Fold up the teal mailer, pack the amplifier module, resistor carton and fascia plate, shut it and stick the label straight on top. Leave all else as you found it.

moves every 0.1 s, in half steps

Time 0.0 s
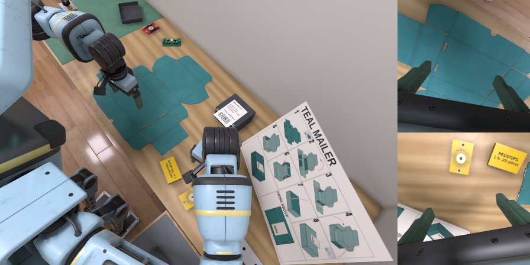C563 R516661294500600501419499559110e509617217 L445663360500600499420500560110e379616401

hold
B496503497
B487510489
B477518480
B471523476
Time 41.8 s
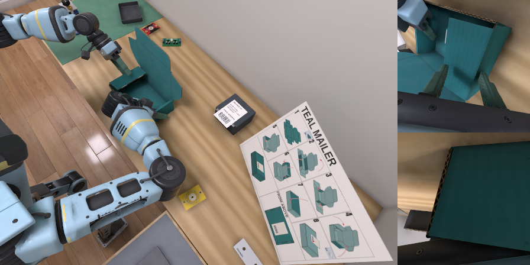C563 R472692362562573529435527571027e485646284 L436676399552577463448563558054e331635411

R508524500 L519526507537490518500
L513528499543492517496
L507530498545492516500
L507532498546492512494
L504532501547492510500e535482495
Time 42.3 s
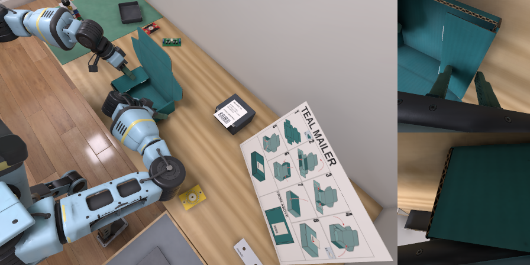C563 R472692362562573529435527571027e485646284 L438681400541591501436528571040e339628410

L502530501548494506490e535486493
L501530504543496501500
L501534504536498495490
L497536510528500489489
L499536510521500485488
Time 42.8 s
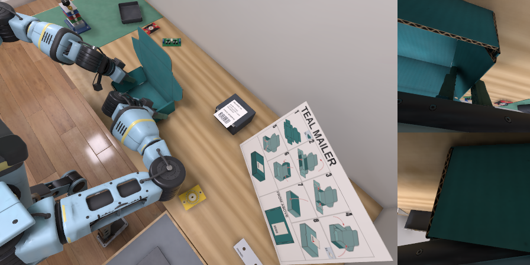C563 R472692362562573529435527571027e485646284 L437686402541584537433500574024e344627409

L498536514514500485500
L503534513514498487489
L503540513512498495500
L503546511512496503500e514518493
L499546512514496510500e525512490
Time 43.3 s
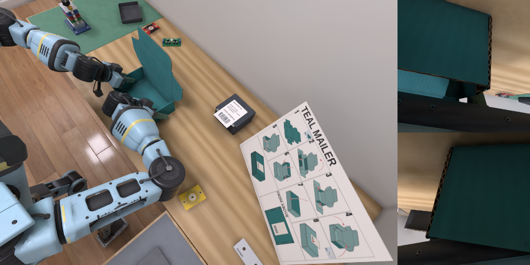C563 R472692362562573529435527571027e485646284 L437690404550575544434499575012e341631410

L497540512517496513495e530508489
L497536512518496517495
L496536514522494520510
L495534513525492523503
L497534512523490523511
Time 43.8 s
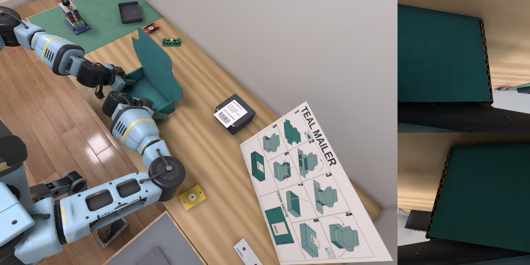C563 R472692362562573529435527571027e485646285 L436691404542574553437482575020e347630408

L499526510517492513500
hold
L502524507
hold
hold
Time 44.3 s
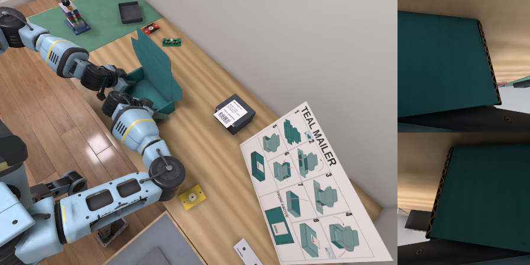C563 R472692362562573529435527571027e485646284 L436692405536573558436474573027e350630407

R508520500503502497511 L506514508507500498516
R510514501503502497516 L510500509502502499519
R512504501503504497500 L512470509494500498500
R514492502502504499500 L510436511484498500508e487458511
R510474503503506505500 L494412515474500504500e471440517
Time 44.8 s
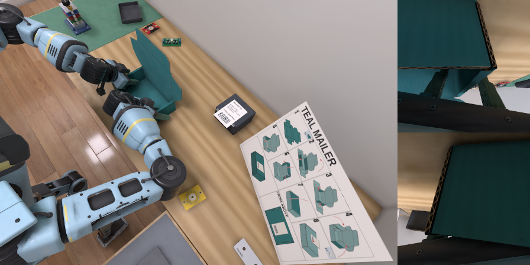C563 R474691362562573528436526572043e485646284 L438685406536577553437478575053e349625408

R502454499503506511500 L476412529471502509508
R496444493501504519500 L458440559473508518500
R494442484497502526503 L446474587476514523507
R493446471494500530500e521472475 L438496604477516525500
R490454458490498530500e523470467 L434504609476516527508
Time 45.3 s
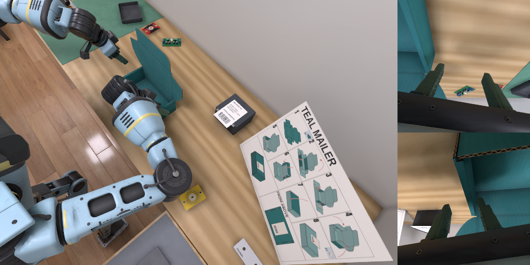C563 R473677359548584525435515574046e489640281 L426672423526592529446488584068e335616412

R490466444485496533500e528460458 L434506611476518527500
R492476436483494535500e530452450 L435510607477518525506
R494488443484494529500e522468456 L440516594479516524500
R493496455486496523500 L449520584482514522500
R495500464489496518500 L456520573485512519500
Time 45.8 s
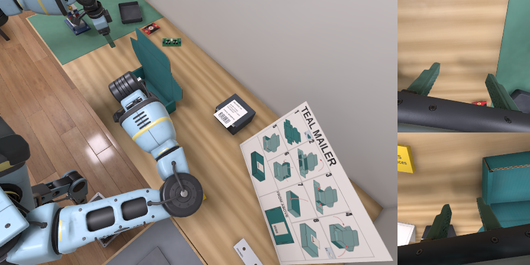C563 R471671344523596514428507570046e495632270 L409675450507600506461497592082e336617412

R497500470492498514500 L463518561488510515500
R497504479493498511500 L475514541493506511500
L489508518
L497502505
hold
